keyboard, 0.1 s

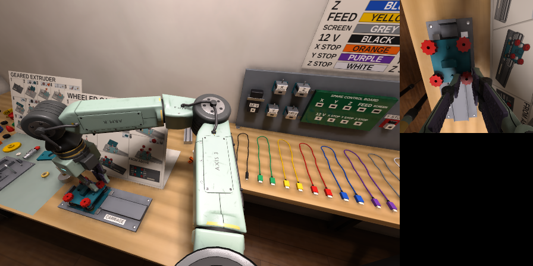R -331 447 276, 0 100 -1, 33 1 94, 22. Base. Camera 523, 0 65 76, 100 0 0

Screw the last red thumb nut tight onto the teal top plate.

> e12 x5
